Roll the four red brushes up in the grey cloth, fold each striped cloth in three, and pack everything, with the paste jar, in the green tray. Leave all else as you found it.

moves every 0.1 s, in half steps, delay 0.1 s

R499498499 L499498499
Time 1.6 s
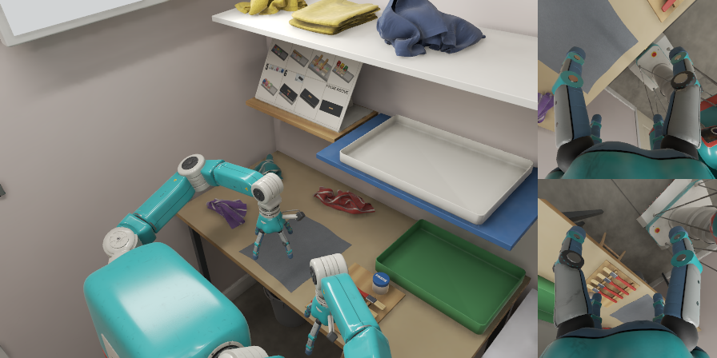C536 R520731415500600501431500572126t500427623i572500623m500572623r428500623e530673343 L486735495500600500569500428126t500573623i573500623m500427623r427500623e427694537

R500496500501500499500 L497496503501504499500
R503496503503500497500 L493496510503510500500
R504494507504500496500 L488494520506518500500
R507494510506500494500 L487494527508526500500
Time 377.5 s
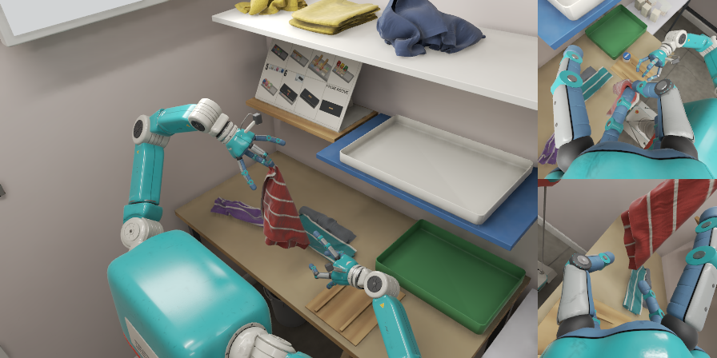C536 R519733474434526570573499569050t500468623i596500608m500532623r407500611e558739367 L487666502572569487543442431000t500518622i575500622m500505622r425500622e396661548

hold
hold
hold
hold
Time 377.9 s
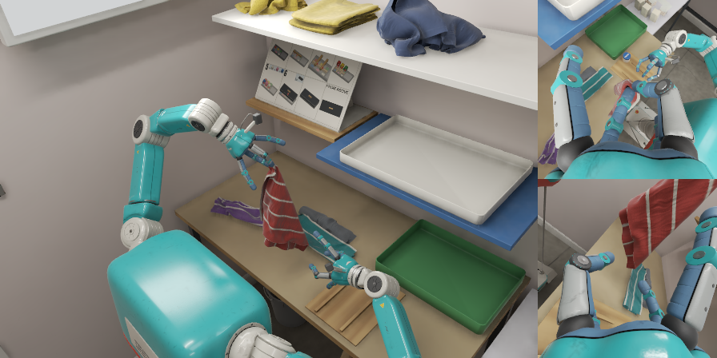C536 R519733474434526570573499569050t500468623i596500608m500532623r407500611e558739367 L487666502572569487543442431000t500518622i575500622m500505622r425500622e396661548

hold
hold
hold
hold
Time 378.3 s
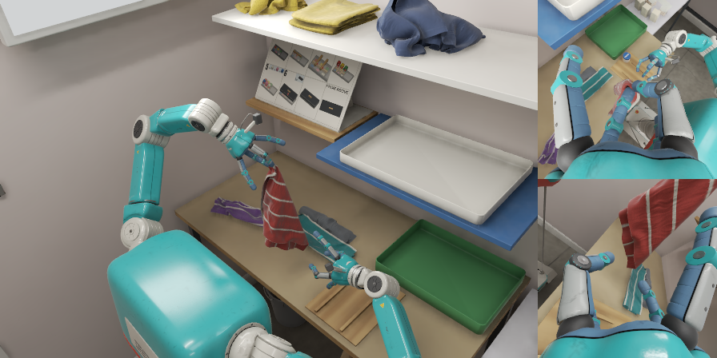C536 R519733474434526570573499569050t500468623i596500608m500532623r407500611e558739367 L487666502572569487543442431000t500518622i575500622m500505622r425500622e396661548

hold
hold
hold
hold
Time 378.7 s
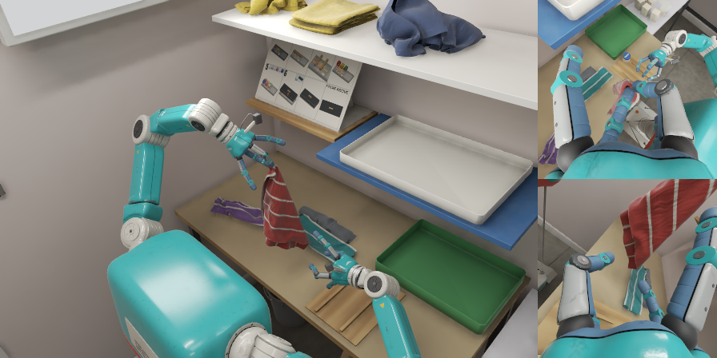C536 R519733474434526570573499569050t500468623i596500608m500532623r407500611e558739367 L487666502572569487543442431000t500518622i575500622m500505622r425500622e396661548

hold
hold
hold
hold
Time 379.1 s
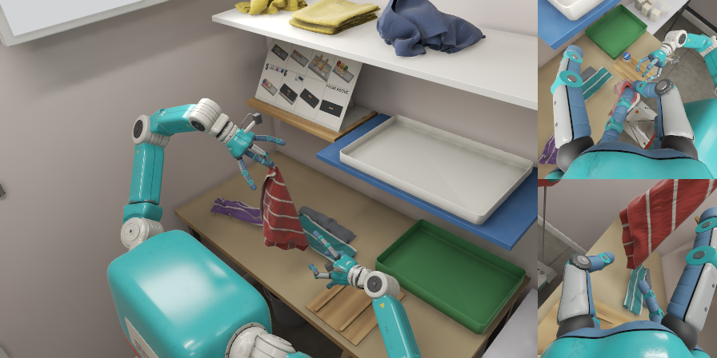C536 R519733474434526570573499569050t500468623i596500608m500532623r407500611e558739367 L487666502572569487543442431000t500518622i575500622m500505622r425500622e396661548

hold
L497498500506506500500
L497498500511512500500
L497496500516520499500
L497498500520526498500
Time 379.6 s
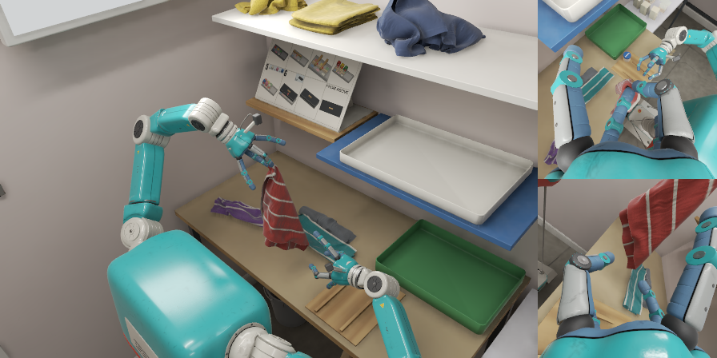C536 R519733474434526570573499569050t500468623i596500608m500532623r407500611e558739367 L487666502571569487538446425000t500518622i575500622m500505622r425500622e397661549

L499498501523528498500
L497496500523528498500
L497496500523528498500
L497498500523528498500
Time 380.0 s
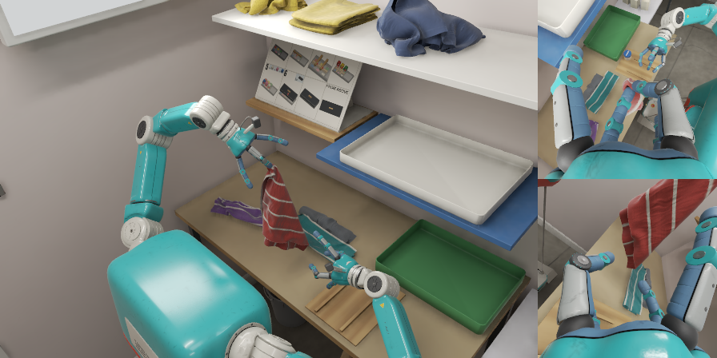C536 R520733474434526570573499569050t500468623i596500608m500532623r407500611e558739367 L487666503569571484520460411000t500518622i575500622m500505622r425500622e399663550

L497498500523528498500
L497496500523528498500e503502500
L499496501523528498500
L497496500523528498500
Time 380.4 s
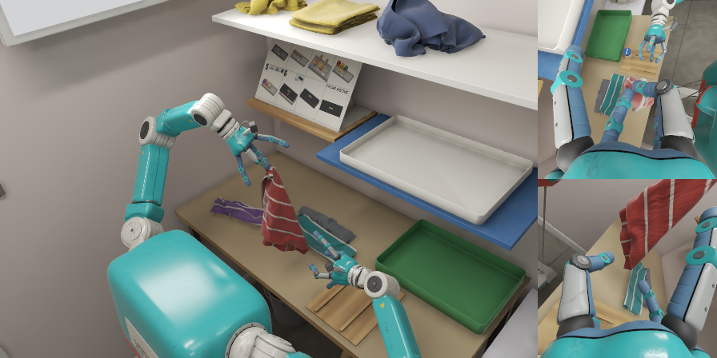C536 R520733474434526570573499569050t500468623i596500608m500532623r407500611e558739367 L486666503566573482500476403000t500518622i575500622m500505622r425500622e400664550

L497498500523528498500
L497498503523526498500
L496496501523526498500
L497496500523528498500
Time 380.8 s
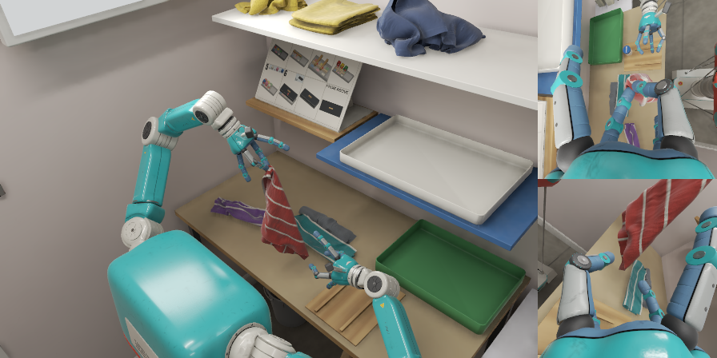C536 R519733474434526570573499569050t500468623i596500608m500532623r407500611e558739367 L486666504563575481479493402000t500518622i575500622m500505622r425500622e402665550

L499498499523528498500
L497498500523528498500
L497496500523528498500
L497496500523528498500
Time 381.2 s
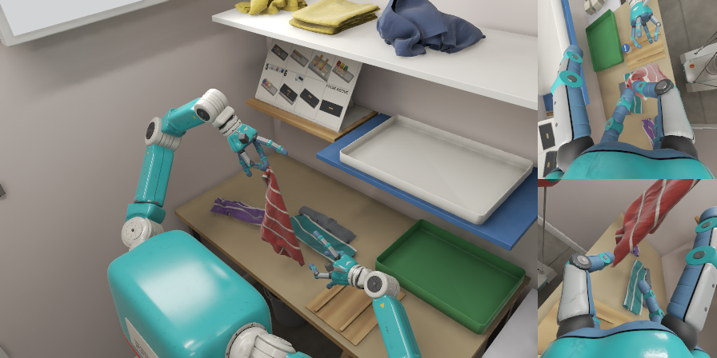C536 R520733474434526570573499569050t500468623i596500608m500532623r407500611e558739367 L485666504560577481459510409000t500518622i575500622m500505622r425500622e405665550

L497498500521528496500
L499498501521528496500
L497498503520530498500
L497496500518530496500e504502501
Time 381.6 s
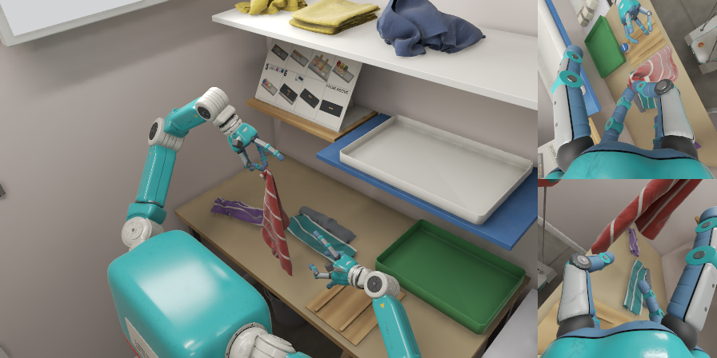C536 R519733474434526570573499569050t500468623i596500608m500532623r407500611e558739367 L485666504558579481441525423000t500518622i575500622m500505622r425500622e407666550

L497496500518530496500
L496496501518530496500
L497498500518532496500
L497498500518532496500
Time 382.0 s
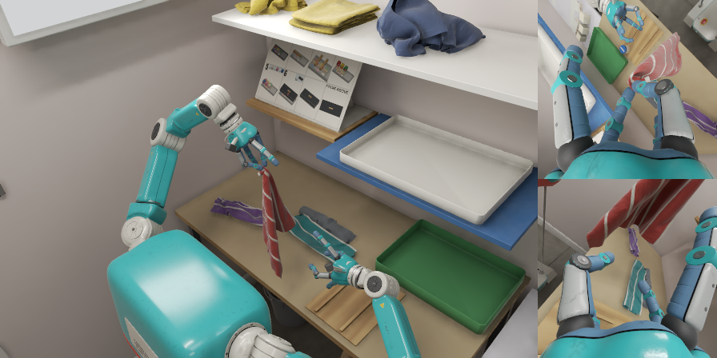C536 R519733474434526570573499569050t500468623i596500608m500532623r407500611e558739367 L485666505555581479426536443000t500518622i575500622m500505622r425500622e409667551

L497498500518530496500
L499496501518530496500
L499496501518530496500
L497498500518530496500
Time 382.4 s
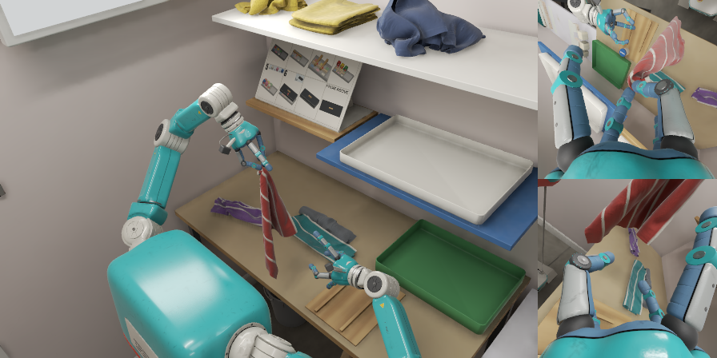C536 R519733474434526570573499569050t500468623i596500608m500532623r407500611e558739367 L484666505552582478416545468000t500518622i575500622m500505622r425500622e411668551

L497498500518530496500
L497496500518530496500
L497496500518530496500
L497498500518530496500
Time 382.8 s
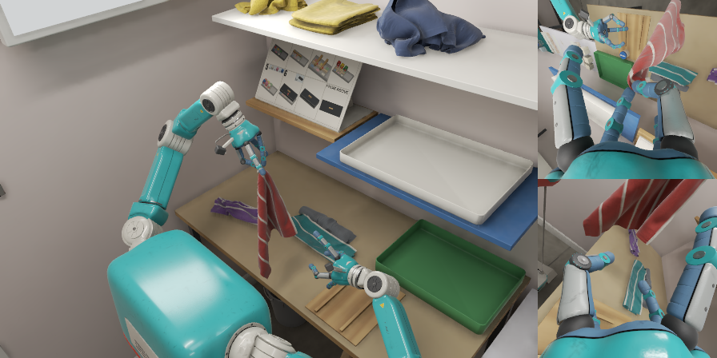C536 R520733474434526570573499569050t500468623i596500608m500532623r407500611e558739367 L484666505550584478413550495000t500518622i575500622m500505622r425500622e414669550

L497498500517530497500e506500497
L497496500517530497500
L497496500516528496500
L497496500516524496500
